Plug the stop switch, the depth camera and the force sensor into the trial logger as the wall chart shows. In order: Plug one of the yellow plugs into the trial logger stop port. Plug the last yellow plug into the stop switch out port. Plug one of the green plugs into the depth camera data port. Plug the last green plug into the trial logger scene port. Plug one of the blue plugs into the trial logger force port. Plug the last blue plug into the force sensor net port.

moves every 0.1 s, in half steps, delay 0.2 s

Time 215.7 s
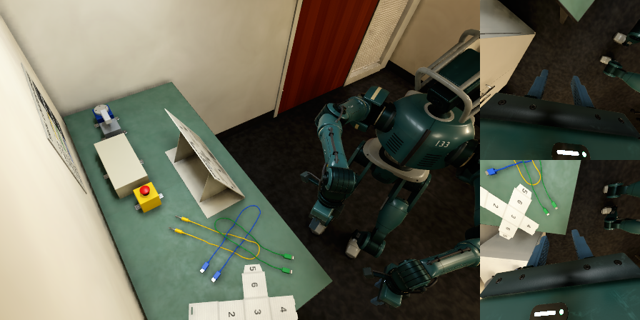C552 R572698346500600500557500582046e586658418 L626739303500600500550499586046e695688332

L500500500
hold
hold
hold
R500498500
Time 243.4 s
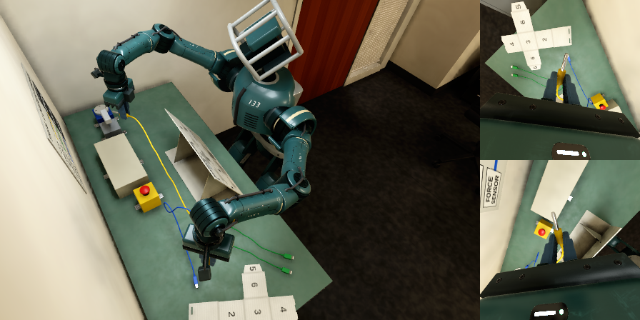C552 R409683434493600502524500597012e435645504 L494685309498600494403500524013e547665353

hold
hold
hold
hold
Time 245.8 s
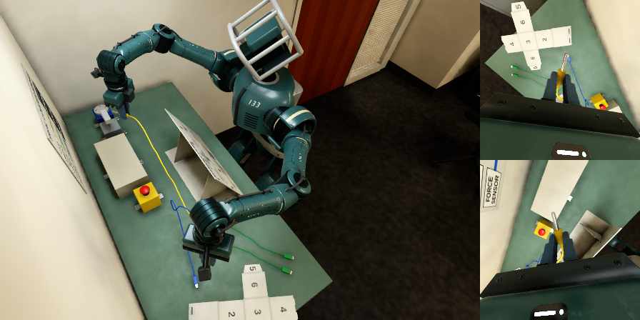C552 R409683434493600502524500597012e435645504 L494685309498600494403500524013e547665353

hold
hold
hold
hold
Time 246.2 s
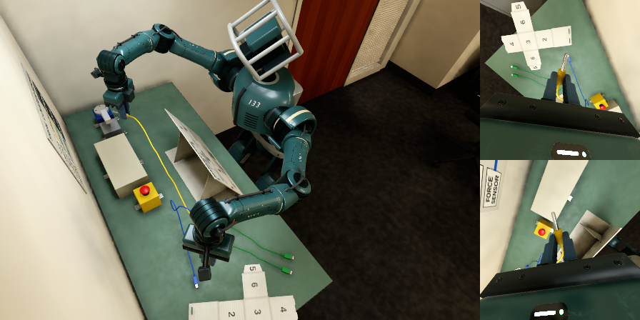C552 R409683434493600502524500597012e435645504 L494685309498600494403500524013e547665353

hold
hold
hold
hold
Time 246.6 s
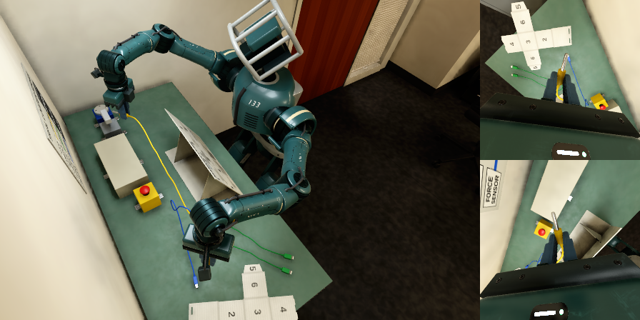C552 R409683434493600502524500597012e435645504 L494685309498600494403500524013e547665353

R504514501 L496510501
R507530503500498498500 L490526502498498500500
R509548504499494496500 L486542503
R513560505499492496500 L482552504498498500500
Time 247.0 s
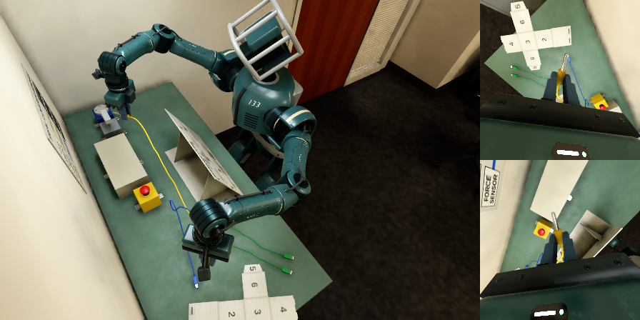C552 R410685434493600502524500597012e434645504 L493687309498600494403500524013e547665353

R518568506499494496500 L482558504498498500500
R518570506499494496500e486522520 L481562504498498500500
R518572506499492496500 L481564504498496500500
R518572506499492496500 L481562504498496500500
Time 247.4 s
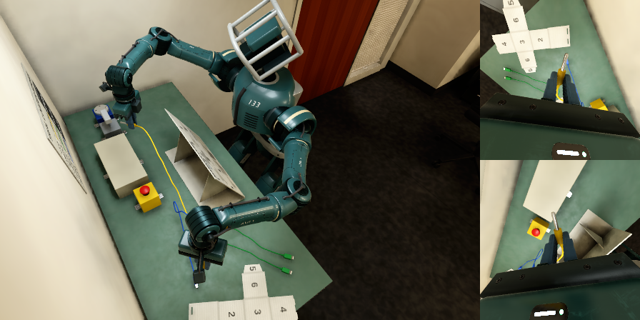C552 R413698436496600501519500598012e430651508 L490699310498600492403500522013e549671351

R516574507499492496500 L479562505498498500500
R513572505499494496500 L479562505498498500500
R515574505e489526507 L477564505498498500500e498522498
R514572507500496498500e491522506 L477562505e496520499
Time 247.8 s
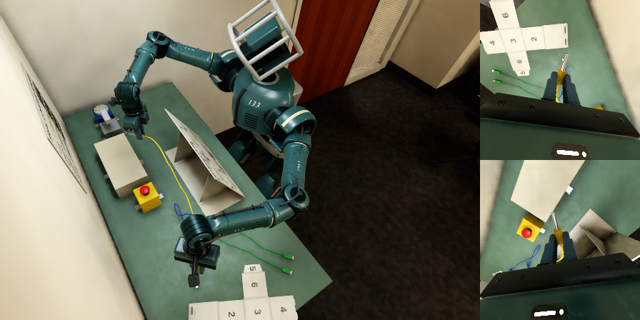C552 R417714437499600500513500599012e427657512 L485712311498600490402500520013e549678350

R512572508 L477560507498500500500e494524501
R512574508 L477562507e492524502
R512574508 L477562507498500500500
R510572506 L475560508498500502500
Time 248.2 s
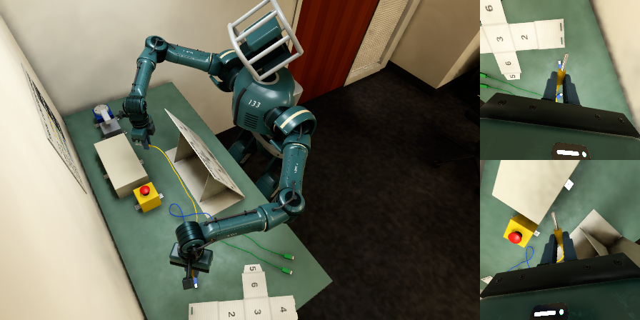C552 R420728438500600500511500599012e425662513 L481724312498599489402501519013e548683350

R507568505 L475556508497500503500
R505566505 L479554505
R505558503 L483548506
R502548502e498516490 L485540506
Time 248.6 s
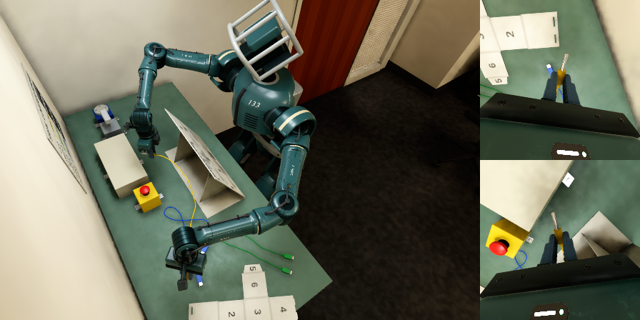C552 R422746440500600500510500599012e423669513 L475739314498599487402500519013e545688351

R500534500 L488528503498500500500
R500524498 L492520502
R500514500 L496510501
hold
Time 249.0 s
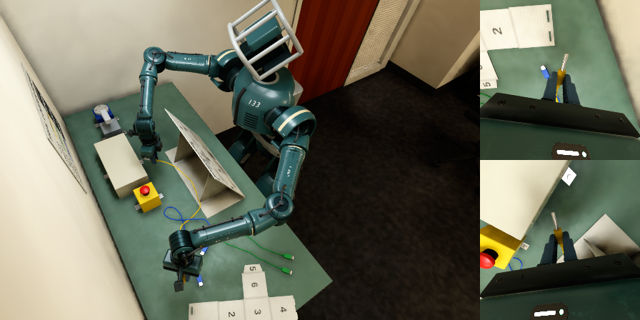C552 R422755440500600500510500599012e422674511 L472747315497599486402500519013e542692352

L500500500
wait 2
R502502500500492500500
R502506500500482500500
R503508497500472500500
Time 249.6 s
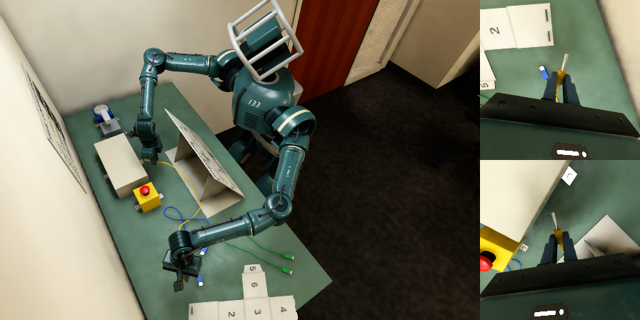C552 R423756440500600500510500599012e422675511 L472748315497599486402500519013e542693352

R503508497500466502500
R506510499500464502500
R506512499500464500500
R505510497500464500500
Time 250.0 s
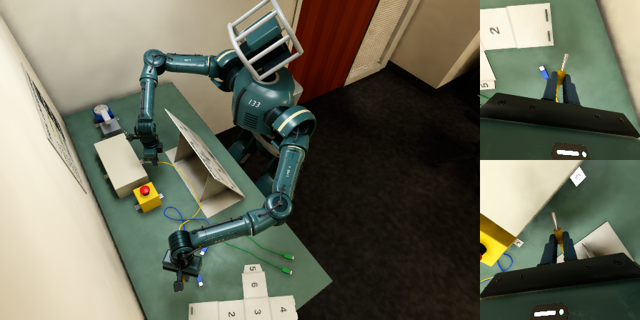C552 R423758440500600500491500600012e422676510 L472748315497599486402500519013e542693352

R503508497500464500500e501504494
R504508499500466500500e501498496
R503510497500468500500
R505512495500472500500
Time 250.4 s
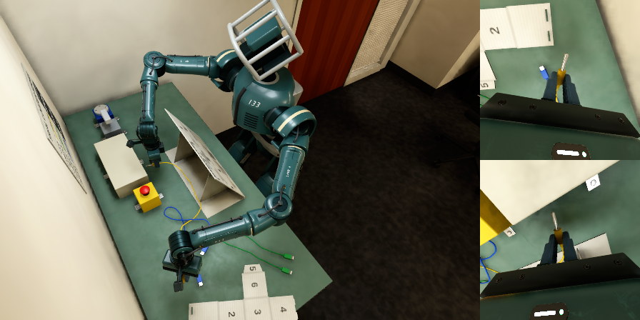C552 R424760439500600500468500595012e422678509 L472748315497599486402500519013e542693352

R506516492500478500500
R508516488500488500500
R507516486
R502510489
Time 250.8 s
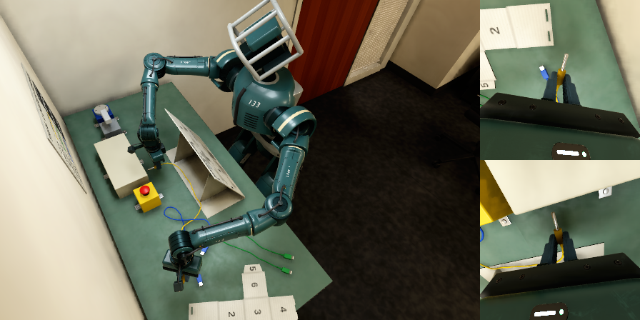C552 R425763438500600500446500584012e422679508 L472748315497599486402500519013e542693352

R496506493
R495502495
hold
hold
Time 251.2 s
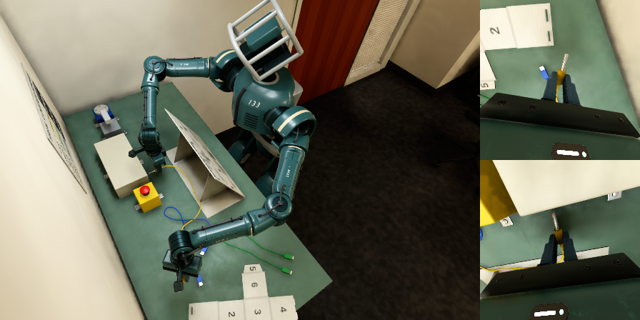C552 R426765436500600500444500583012e423681505 L472748315497599486402500519013e542693352

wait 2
R497498497
R493498495
R492500494500498500500
R490500494
